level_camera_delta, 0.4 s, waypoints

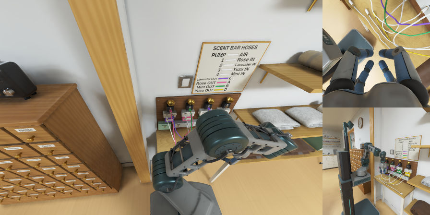R 329 586 291, -25 95 20, 96 22 18, 28, tips 0 -23 158, 23 0 157, 0 23 158, -23 0 157. Base. Camera 810, 0 66 75, 100 0 0

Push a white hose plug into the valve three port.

R376587493500466504501t500499499i500500500m500500500r500500500 B500500500
